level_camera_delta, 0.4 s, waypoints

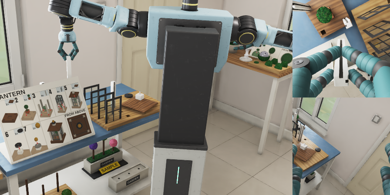R 509 432 1815, -94 12 33, 25 -43 87, 112, tips 19 -66 131, 19 66 131, -19 66 131, -19 -66 131. L -362 533 1660, 0 100 3, 97 -1 26, 0, tips 19 7 130, 19 -6 130, -19 -16 131, -19 16 131. Base. Camera 879, 2 41 91, 100 -5 0

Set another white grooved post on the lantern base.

R500500500500500500500 L419567477500464501500t500498499i500503499m500504498r500495498 B500500500
